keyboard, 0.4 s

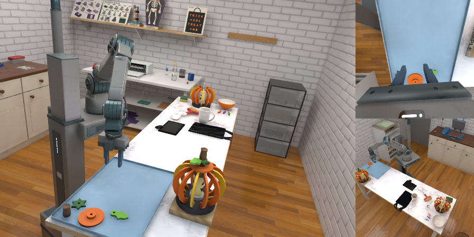R -195 583 891, 1 100 -1, 97 -1 -23, 46. Base. Camera 738, 4 38 92, 99 -11 0

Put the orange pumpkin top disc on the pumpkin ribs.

B -63 2 -2.8
